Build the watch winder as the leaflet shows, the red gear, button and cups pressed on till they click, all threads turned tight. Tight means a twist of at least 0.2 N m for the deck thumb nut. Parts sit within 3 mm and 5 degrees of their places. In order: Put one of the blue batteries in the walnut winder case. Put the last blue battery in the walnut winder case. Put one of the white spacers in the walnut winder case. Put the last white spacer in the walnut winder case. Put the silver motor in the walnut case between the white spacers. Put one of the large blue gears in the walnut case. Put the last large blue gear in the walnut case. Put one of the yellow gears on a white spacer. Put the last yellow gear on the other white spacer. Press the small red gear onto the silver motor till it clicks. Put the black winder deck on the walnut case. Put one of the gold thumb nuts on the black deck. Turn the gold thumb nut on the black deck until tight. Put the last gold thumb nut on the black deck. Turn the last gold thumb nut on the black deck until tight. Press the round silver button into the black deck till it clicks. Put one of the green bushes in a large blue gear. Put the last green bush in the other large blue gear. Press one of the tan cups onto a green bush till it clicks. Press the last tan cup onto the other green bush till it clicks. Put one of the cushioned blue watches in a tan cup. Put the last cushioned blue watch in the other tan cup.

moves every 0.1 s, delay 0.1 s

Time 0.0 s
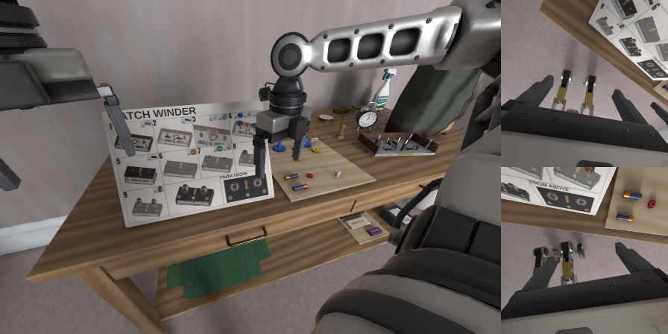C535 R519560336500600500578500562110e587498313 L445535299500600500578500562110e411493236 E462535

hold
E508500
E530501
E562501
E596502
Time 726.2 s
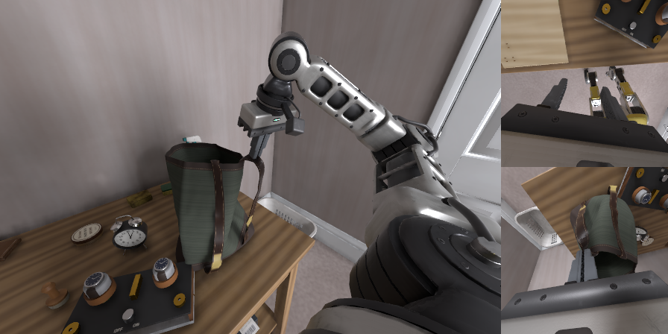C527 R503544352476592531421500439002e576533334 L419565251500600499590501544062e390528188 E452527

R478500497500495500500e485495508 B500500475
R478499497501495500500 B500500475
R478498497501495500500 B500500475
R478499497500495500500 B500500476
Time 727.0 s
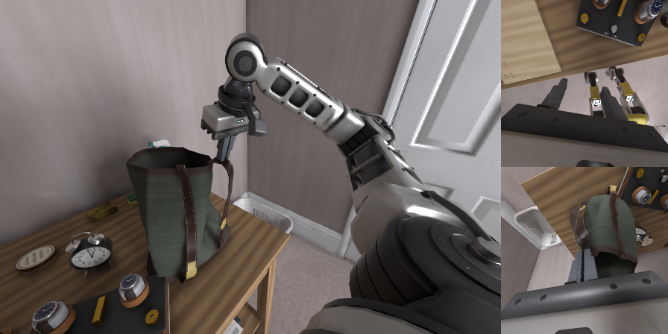C527 R484545349472592527431500428002e561531341 L419566251500600499590501544062e390528188 E452527

R480500495500496500500 L500500499 B500500479
R481499495500495500500 L500499499500499500500 B500500479
R481499494500495501500 L500499499 B500500480
R482499494500496501500 L500500499 B500500481
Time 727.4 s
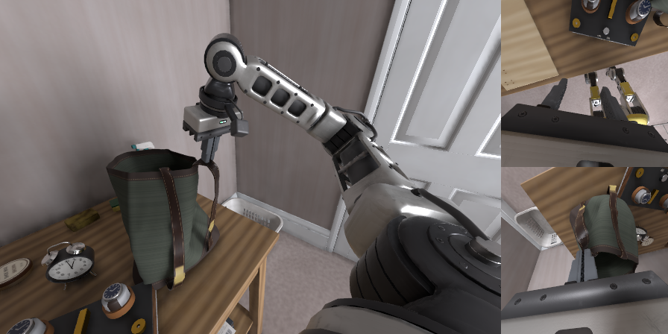C527 R475545347471592525436500423002e553530343 L419566251500600499590501544062e390528188 E452527

R483499494501496500500e487496502 L499500498 B500500482
R484499494501496500500e487494501 B500500482
R485499495500497500500 L500500499 B500500484
R486499495500497500500 L500500499500499500500 B500500485
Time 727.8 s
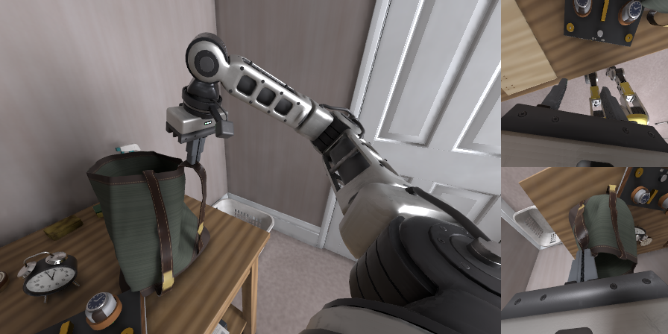C527 R467545345468592524441500419002e547529344 L419565250500600499590501545062e390528187 E452527

R486499495500497500500 L499500498 B500500486
R487499495500497500500 B500500487
R488499495500497500500 L500500498 B500500488
R489499495500497500500 L500500498500499500500 B500500489
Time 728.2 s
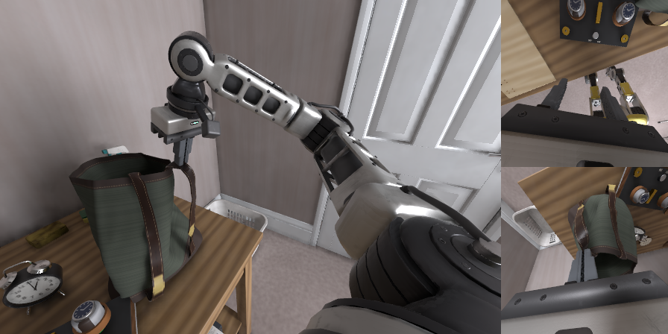C527 R461545342467592522444500417002e541528344 L419565250500600499589501545062e390528186 E452527

R490500495500497500500 L500500498 B500500491
R491500495 L499500498 B500500492
R493499496500498500500 L499500498 B500500493
R494499497 L500500498500499500500 B500500495
